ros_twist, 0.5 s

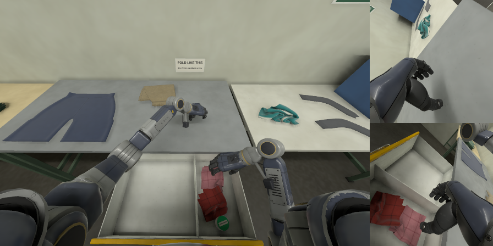R 298 -170 918, 0 2 -100, 1 100 2, 65, tips 15 7 124, 21 87 125, 4 87 125, -12 88 122, -27 89 109. L 631 -76 922, 35 -4 -94, -18 98 -10, 65, tips 15 -7 125, 21 -87 125, 4 -87 125, -13 -88 122, -27 -89 109. Base. Head 0 50. Camera 111 -1 1493, 64 0 -77, 0 -100 0

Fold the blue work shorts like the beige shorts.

right_twist: {linear: {x: -0.001, y: -0.003, z: -0.001}, angular: {x: 0.00, y: 0.00, z: 0.00}}
right_gripper: {position: 0.065}
right_thumb: {thumb_x: 0.000, thumb_y: 0.000, thumb_z: 0.000}
right_index: {index_x: 0.000, index_y: 0.000, index_z: 0.000}
right_middle: {middle_x: 0.000, middle_y: 0.000, middle_z: 0.000}
right_ring: {ring_x: 0.000, ring_y: 0.000, ring_z: 0.000}
right_little: {little_x: 0.000, little_y: 0.000, little_z: 0.000}
left_twist: {linear: {x: 0.000, y: -0.002, z: -0.001}, angular: {x: 0.00, y: 0.00, z: 0.00}}
left_gripper: {position: 0.065}
left_thumb: {thumb_x: 0.000, thumb_y: 0.000, thumb_z: 0.000}
left_index: {index_x: 0.000, index_y: 0.000, index_z: 0.000}
left_middle: {middle_x: 0.000, middle_y: 0.000, middle_z: 0.000}
left_ring: {ring_x: 0.000, ring_y: 0.000, ring_z: 0.000}
left_little: {little_x: 0.000, little_y: 0.000, little_z: 0.000}
cmd_vel: {linear: {x: 0.000, y: 0.050}, angular: {z: -0.001}}
head: {pan: 0.00, tilt: 0.00}
